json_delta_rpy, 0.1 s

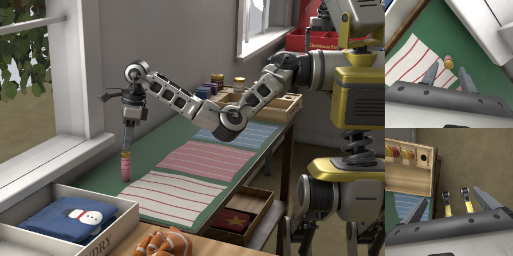R 465 13 272, 0 0 -100, 0 -100 0, 110. L -156 688 121, -4 17 -99, 98 18 0, 49. Base. Camera -1559 476 678, 94 2 -34, 2 -100 1

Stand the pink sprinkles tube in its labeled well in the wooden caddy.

{"left": {"position": {"x": -0.3, "y": 1.3, "z": -6.7}, "grip": 0.42}}
